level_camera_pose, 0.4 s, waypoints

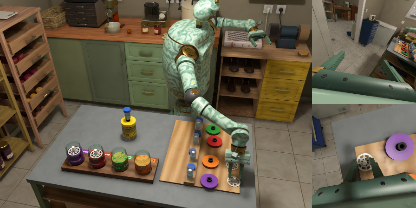R 337 1070 911, -8 93 -37, -98 0 21, 36. L 731 859 1916, 27 34 -90, -96 -1 -29, 110. Base. Camera 1125, -2 58 82, 100 3 0
R584768478492593463402500521036 L683715729527534410404499471110 B500500500

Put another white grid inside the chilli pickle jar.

R584772478492593463402500521036
